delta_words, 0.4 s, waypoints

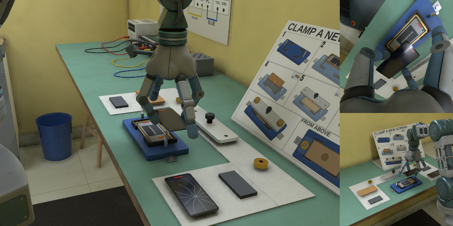R 8 304 715, 0 100 0, 92 0 38, 51, tips 0 -35 157, 111 0 148, 0 35 157, -112 0 147. Base. Camera 387, 1 39 92, 100 -2 0

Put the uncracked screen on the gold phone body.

R left 40 down 28 away 48 tipaway 0 close 15t500503499i500500500m500496499r499500499 B501500500
